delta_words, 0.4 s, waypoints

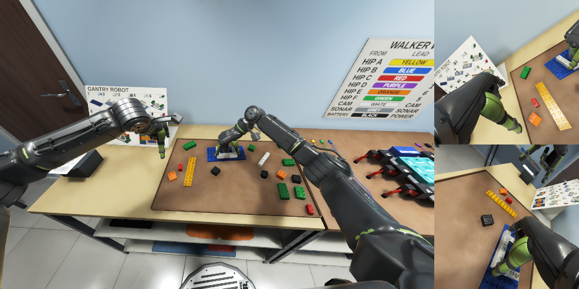R 43 496 463, -1 100 -1, -100 -1 -7, 66, tips 15 -11 123, 15 95 127, 6 45 63, -10 42 56, -22 42 51. L -199 382 407, 0 100 0, 9 0 -100, 71, tips 15 13 123, 15 -103 125, 6 -44 74, -10 -40 66, -21 -39 59. Base. Camera 548, 0 69 73, 100 0 0

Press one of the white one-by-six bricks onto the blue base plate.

R down 7 near 1 tipaway 0 close 16t502540503i501473502m500500500r500501500l501499501 L right 0 tipaway 0 close 1t500500501i500498499m500500499r500500500l499500499 B500500500
